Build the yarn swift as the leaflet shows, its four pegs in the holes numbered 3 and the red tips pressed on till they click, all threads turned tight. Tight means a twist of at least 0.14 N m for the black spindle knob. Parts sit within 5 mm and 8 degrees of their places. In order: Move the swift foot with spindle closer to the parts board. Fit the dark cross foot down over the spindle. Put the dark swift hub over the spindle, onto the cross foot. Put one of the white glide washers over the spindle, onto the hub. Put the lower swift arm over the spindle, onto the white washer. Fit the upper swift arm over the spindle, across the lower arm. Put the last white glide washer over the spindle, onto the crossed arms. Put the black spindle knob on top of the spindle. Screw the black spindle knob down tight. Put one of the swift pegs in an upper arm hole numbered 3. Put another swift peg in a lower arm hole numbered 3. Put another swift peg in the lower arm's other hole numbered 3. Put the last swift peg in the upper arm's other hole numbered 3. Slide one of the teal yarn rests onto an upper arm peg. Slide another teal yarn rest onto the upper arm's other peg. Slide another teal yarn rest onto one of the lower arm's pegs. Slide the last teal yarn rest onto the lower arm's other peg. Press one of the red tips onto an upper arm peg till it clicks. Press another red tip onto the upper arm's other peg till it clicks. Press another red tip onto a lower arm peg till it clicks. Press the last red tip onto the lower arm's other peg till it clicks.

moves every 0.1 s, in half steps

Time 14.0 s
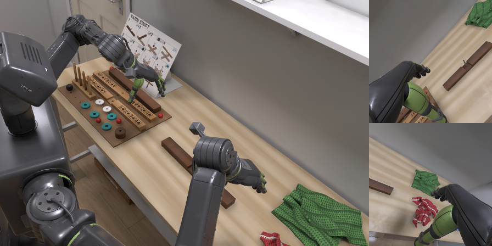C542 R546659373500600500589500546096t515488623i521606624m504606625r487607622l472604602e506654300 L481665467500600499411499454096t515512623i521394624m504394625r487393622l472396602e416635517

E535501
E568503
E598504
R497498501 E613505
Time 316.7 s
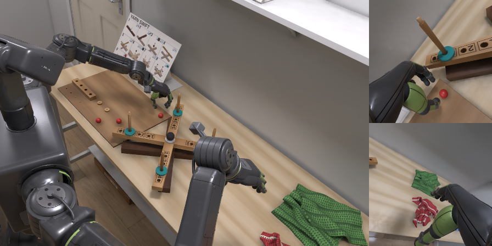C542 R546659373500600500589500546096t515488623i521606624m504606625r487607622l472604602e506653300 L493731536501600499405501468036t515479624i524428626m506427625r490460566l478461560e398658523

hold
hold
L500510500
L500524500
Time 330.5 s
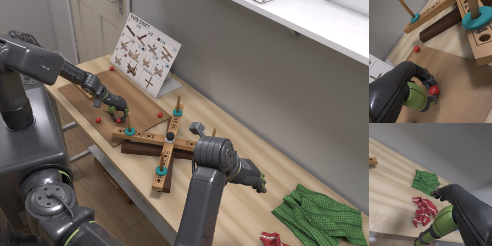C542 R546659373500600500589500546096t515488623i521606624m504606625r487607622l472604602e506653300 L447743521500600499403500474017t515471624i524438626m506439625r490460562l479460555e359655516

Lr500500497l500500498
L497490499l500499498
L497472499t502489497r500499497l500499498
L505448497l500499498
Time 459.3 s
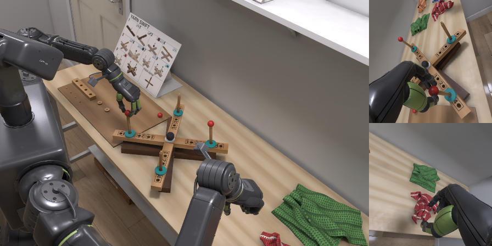C542 R549671367500600500591500542022t515521624i515573625m507544574r491540566l479539559e500655293 L462702488499600502407498537018t514472624i524440625m507438625r490457556l478458551e370652520

hold
L500498500t505478493i497511496m499506497r500500501l500500501
L501494497t506466487i496517494m499512495
L502490499t507461482i496520492m499515493
L502486499
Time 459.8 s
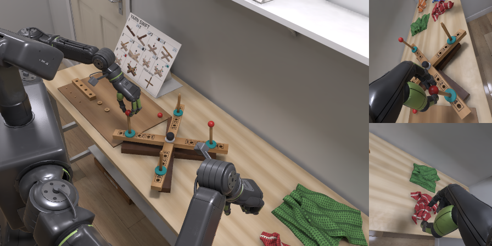C542 R549671367500600500591500542022t515521624i515573625m507544574r491540566l479539559e500655293 L463701487498600502407498537016t515469624i523438626m506439625r490457557l478458552e371652520

L502486499t506463483i497522491r500500499l500500499
L502488499t504472489i497518493m499512495
Lt502491497i498506498m499504498r500500499l501500500
L499496498t502502500i498498500m500500499r500500501l500500501
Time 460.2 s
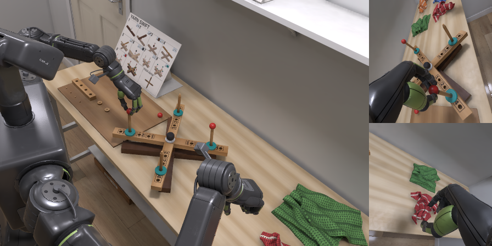C542 R549671367500600500591500542022t515521624i515573625m507544574r491540566l479539559e500655293 L463699487498600502407498536014t513467624i525438626m507438626r490457556l478458551e371652521

Lt502504500i499497500m500497499r500500501
Lt501506501i499495500m500495500
Lt501509500i500492499m500491500r500501502l501502503
Lm500494500r500503504l501501503
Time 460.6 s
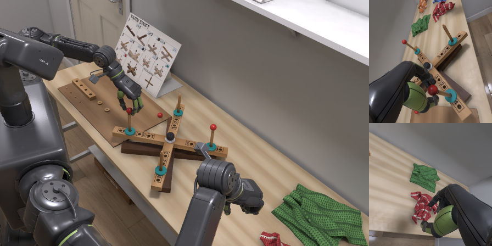C542 R549671367500600500591500542022t515521624i515573625m507544574r491540566l479539559e500655293 L463698487498600502407498536026t515474624i523432626m506433625r490458557l478459552e372652521

Lt500503500i500497499r500502506l501502505
Lr500500504
L498490501497500499500i500501500r500500504l501501504
L496482502496500495500i500499500r500500504
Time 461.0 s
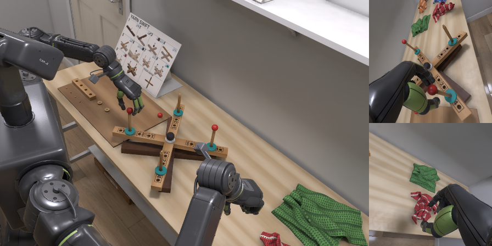C542 R549671367500600500591500542022t515521624i515573625m507544574r491540566l479539559e500655293 L463698487498600501407498537033t515477624i523429625m507430625r490459563l478461558e371652521

L495478503t501493499i500502500m500502500r500500502
L494478501t500498500m500501500r500500502l500500501
L498484501t501492498i500504499m500503499r500500499l500500499
L500492500498500501500t500502500i500499500m499500500r500500501l500500501
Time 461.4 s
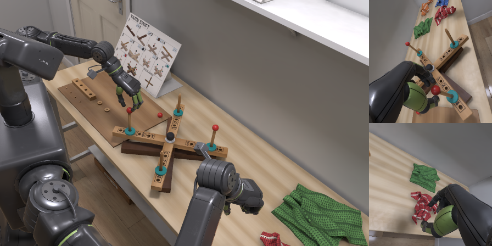C542 R549671367500600500591500542022t515521624i515573625m507544574r491540566l479539559e500655293 L463694488500600500407500536027t515473624i523431625m507431625r490460566l479461559e370651520

Lt500502501i500500501m500500501
Lt499499501i500503501m500504501r500500501
Lt500491500i500511500m500511500
Lt500496500i500505500m500503500
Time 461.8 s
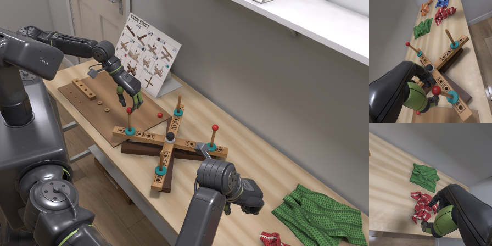C542 R549671367500600500591500542022t515521624i515573625m507544574r491540566l479539559e500655293 L463694488500600499407500536021t515471624i524434626m506435626r490460566l479461560e370651520

Lt501490498i499505499m500504498r500500499l500500498
Lt500498500i500505500m500504500r500501500l500500499
Li500505500m500504500r500501500
Lt499500501m500503501r500500501
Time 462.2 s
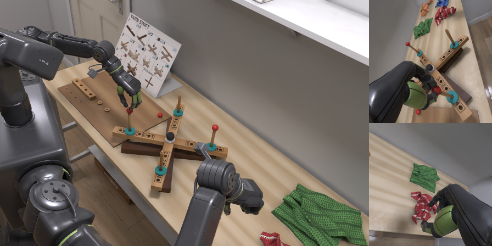C542 R549671367500600500591500542022t515521624i515573625m507544574r491540566l479539559e500655293 L463694488500600499407500536009t516465624i523442625m506441625r490460566l478461559e370651520

Lt500495499i500503499m500502499r500499500
Lt502481493i498509496m499509496r500499498l501500498
Lt500496499i500503499m500503499r500500499l501500500
Lt501490496i499505498m500506498r500500498l501500499
